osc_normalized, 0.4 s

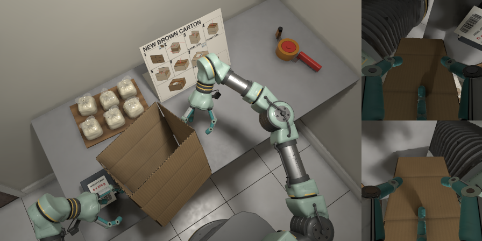R 554 -182 255, -33 53 -78, -75 35 56, 89, tips 0 -52 147, 45 26 147, -46 26 146. L 516 212 259, -23 -57 -79, 68 49 -55, 88, tips 0 52 147, 45 -26 146, -44 -26 147. Base. Camera 273 124 1252, 31 -26 -92, -65 -76 0

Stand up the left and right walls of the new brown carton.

[0.000, -0.003, 0.249, 0.000, 0.000, 0.000, -0.42, 0.000, 0.000, 0.000, 0.000, 0.000, 0.000, 0.000, 0.000, 0.000, 0.000, 0.002, 0.245, 0.000, 0.000, 0.000, -0.37, 0.000, 0.000, 0.000, 0.000, 0.000, 0.000, -0.005, -0.007, 0.002, 0.000, 0.000, 0.000]
